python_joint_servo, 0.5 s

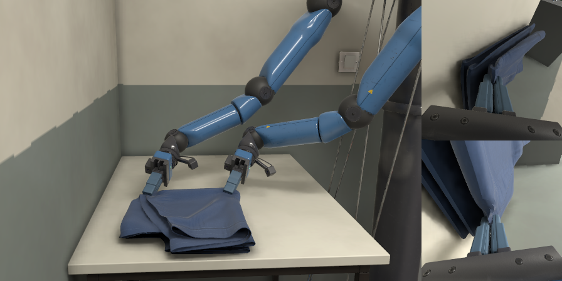R joints 8 32 37 71 -48 -15, 721 -143 60, 62 63 -47, 19 46 87, 7. L joints -54 24 53 -59 -84 29, 514 -59 60, 68 52 -51, 21 53 82, 7. Torso joints 737. Base. Camera 1064 936 466, -43 -87 -22, -90 44 1
right.servo_j([0.134, 0.560, 0.642, 1.241, -0.843, -0.268])
right.gripper.move(0.007)
left.servo_j([-0.946, 0.417, 0.923, -1.038, -1.474, 0.512])
left.gripper.move(0.007)
torso.move(0.737)
base.move(0.000, 0.000, 0.000)

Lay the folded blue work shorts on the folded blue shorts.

right.servo_j([0.142, 0.557, 0.644, 1.240, -0.849, -0.271])
right.gripper.move(0.004)
left.servo_j([-0.954, 0.428, 0.901, -1.037, -1.475, 0.524])
left.gripper.move(0.004)
